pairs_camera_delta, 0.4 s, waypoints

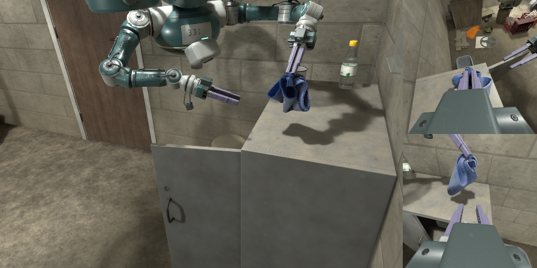R 119 -119 1012, 94 33 -9, -25 49 -84, 31. L 289 -203 940, -36 91 -20, -83 -22 51, 7. Camera 1435, -7 -87 -49

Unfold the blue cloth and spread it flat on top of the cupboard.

L: position x=+0 y=+0 z=+0 rotation rx=+0.0 ry=+0.1 rz=+0.0 grip=-3
